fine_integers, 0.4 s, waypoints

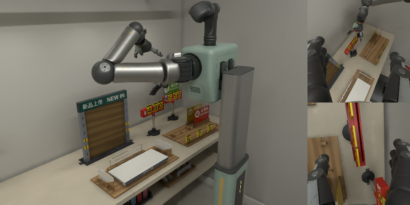R 613 -258 290, 19 25 -95, 98 -12 16, 126, tips 0 -73 146, 23 75 147, 0 73 147, -23 75 146. L 416 72 682, 37 -77 -52, -92 -40 -6, 126, tips 0 76 145, 23 -74 147, 0 -74 147, -23 -74 147. Base. Camera -582 1177 898, 62 -71 -33, -76 -65 -2
61338,-25789,29026,-22500,-20480,-4844,12610,0,-7333,14576,2303,7492,14671,0,7283,14735,-2303,7470,14617,41577,7173,68154,19697,-13350,11510,12610,0,7575,14485,2303,-7409,14653,0,-7409,14653,-2303,-7409,14653,0,0,0

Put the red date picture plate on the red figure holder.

60630,-26554,30956,-22499,-20480,-4846,11471,0,-6547,14531,2303,6428,14702,0,6383,14705,-2303,6367,14699,41581,7180,68151,19693,-13358,11522,12610,0,7576,14485,2303,-7410,14652,0,-7410,14652,-2303,-7410,14652,3,5,1
